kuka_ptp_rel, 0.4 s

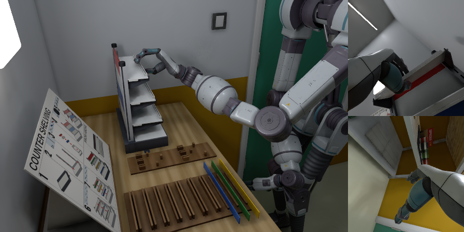R joints 15 3 -81 62 -34 -100 82, 235 -2 464, -10 -67 -73, 98 -18 3, 119, tips 21 -14 152, 30 130 154, 6 130 154. L joints 54 9 -62 89 -74 -67 83, 815 -112 1179, 97 18 -14, -15 5 -99, 24, tips 22 -35 153, 30 -80 154, 6 -80 154. Torso joints 554. Base. Camera 838 1021 1534, -13 -87 -48, -99 16 -3

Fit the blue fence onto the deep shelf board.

R: PTP_REL {A1 0.04, A2 0.03, A3 0.01, A4 0.06, A5 -0.01, A6 -0.02, A7 -0.03}
L: PTP_REL {A1 -1.28, A2 0.56, A3 -0.90, A4 3.63, A5 -0.05, A6 -1.73, A7 -2.32}
L: GRIP(24.7)
L: SET_thumb({thumb_x -0.6, thumb_y -1.6, thumb_z 0.3})
